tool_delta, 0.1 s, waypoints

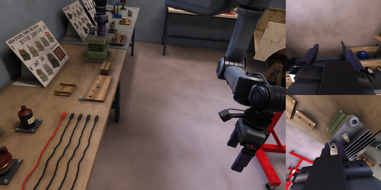R -251 455 1399, 0 100 0, -73 0 68, 26. L 324 481 408, -11 99 -6, -26 -9 -96, 94. Base. Camera 673, 5 57 82, 100 -8 0

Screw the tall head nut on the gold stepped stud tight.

R500500500500500444500 L500500499 B500500500
